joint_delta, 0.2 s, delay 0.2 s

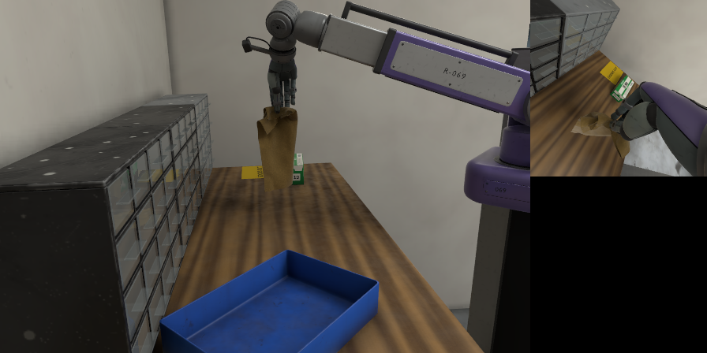R joints 60 109 109 -31 -99 68, 271 -559 297, 6 6 -100, -71 -70 -8, 0, tips 15 40 123, 21 53 121, 4 51 124, -12 48 120, -28 50 106. Torso joints 673. Camera 1093 163 423, -70 -66 -28, -68 73 -3

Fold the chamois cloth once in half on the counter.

R474442479499537553500t502518492i500492497m501494497r500500500l500501500
